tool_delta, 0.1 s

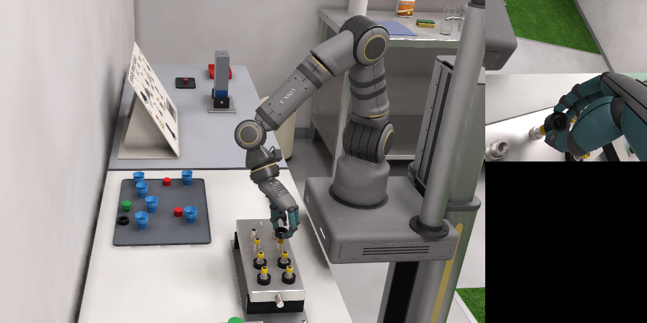R 122 679 1035, 0 100 0, 65 0 -76, 21, tips 13 22 104, 21 55 106, 5 56 105. Base. Camera 812, 2 45 89, 100 -5 0

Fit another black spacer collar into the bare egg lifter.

R500500512500500500485t501513496i498492497m500493498 B500500500
